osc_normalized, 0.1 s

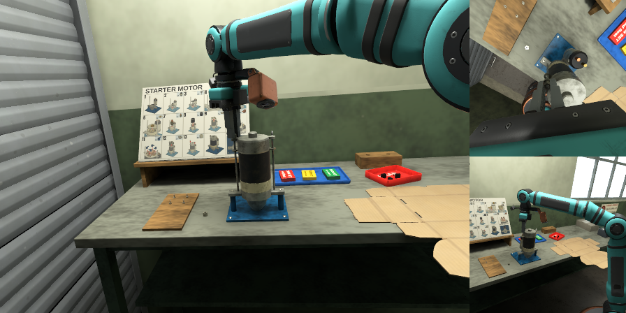R 748 83 238, 0 -1 -100, 39 -92 1, 11. Camera 61 352 385, 90 -35 -28, -38 -92 -8

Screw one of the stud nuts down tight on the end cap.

[-0.004, -0.003, -0.001, -0.004, 0.001, -0.010, 1.00]
